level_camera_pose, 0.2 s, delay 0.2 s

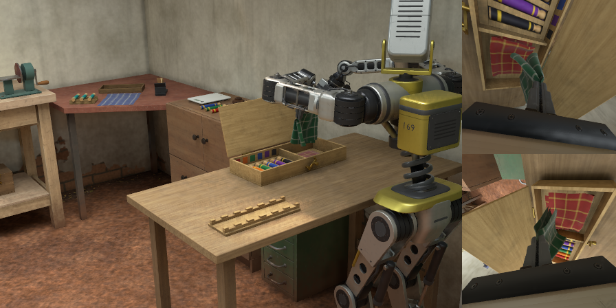R 337 631 2394, -54 84 7, 62 46 -64, 3. L 254 631 2312, -5 83 55, -62 -46 64, 2. Base. Camera 833, -1 32 95, 100 4 0
R584658848446584507562546436003 L563658828495583555438454564002 B500500500

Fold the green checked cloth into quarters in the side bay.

R583658852445582517552550430003 L560658835500581558449450570003
